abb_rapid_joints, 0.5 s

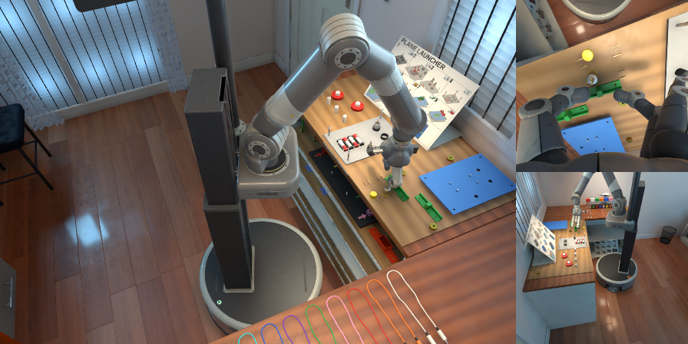R joints 19 25 25 125 -24 38 -85, 491 37 895, 0 5 -100, -2 100 5, 37, tips 0 -31 157, 30 122 160, 0 29 160, -30 125 157. Torso joints 757. Base. Camera 85 -848 1955, -5 65 -76, 100 1 -5
MoveAbsJ [19.2,25.3,25.2,124.6,-24.0,38.2,-85.0], vmax, fine, tool0;
g_MoveTo 37.1;
Set_thumb [0.0,-31.4,157.4];
Set_index [30.3,121.7,159.7];
Set_middle [0.0,29.0,160.1];
Set_ring [-30.3,124.6,157.2];
Set_torso [757.2];
Set_base [0.0,0.0,0.0];

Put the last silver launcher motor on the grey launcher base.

MoveAbsJ [19.6,28.0,23.4,124.4,-25.4,35.6,-84.9], vmax, fine, tool0;
g_MoveTo 36.9;
Set_thumb [0.0,-31.2,157.5];
Set_index [30.3,125.3,156.2];
Set_middle [0.0,28.9,160.2];
Set_ring [-30.3,124.5,157.4];
